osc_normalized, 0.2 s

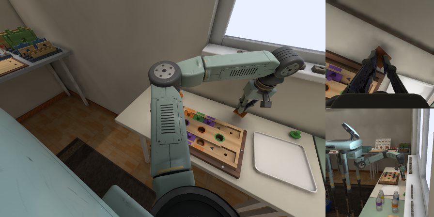R 768 -49 81, 15 7 -99, 45 -89 0, 14. Base. Camera 223 43 513, 58 37 -73, 54 -84 0

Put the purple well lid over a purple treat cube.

[-0.243, -0.008, 0.082, -0.008, -0.017, 0.109, 0.87, 0.000, 0.000, 0.000]
